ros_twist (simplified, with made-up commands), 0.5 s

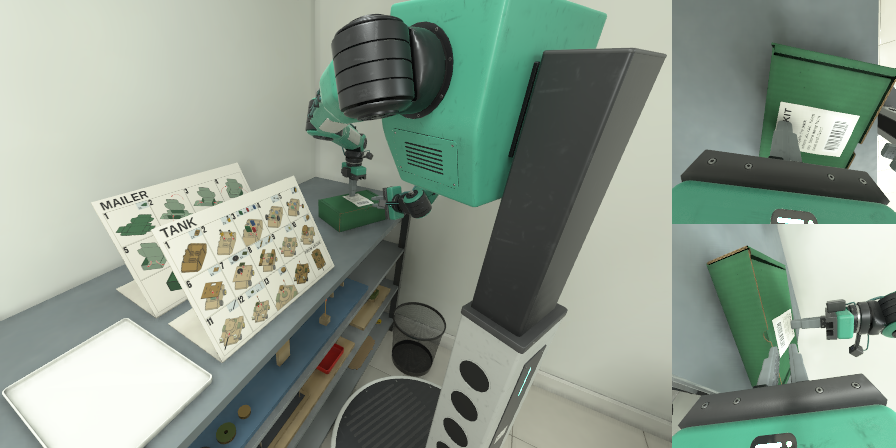R 483 -168 108, 95 -3 -31, 31 -2 95, 15. L 637 -177 90, 0 1 -100, -100 4 0, 0. Base. Camera -300 574 547, 73 -52 -45, -57 -82 3

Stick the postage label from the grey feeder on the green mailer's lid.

right_twist: {linear: {x: -0.105, y: 0.005, z: 0.080}, angular: {x: -0.01, y: 0.01, z: 0.00}}
right_gripper: {position: 0.033}
left_twist: {linear: {x: -0.045, y: 0.003, z: 0.001}, angular: {x: 0.00, y: -0.01, z: 0.00}}
left_gripper: {position: 0.033}
cmd_vel: {linear: {x: 0.000, y: 0.000}, angular: {z: 0.000}}
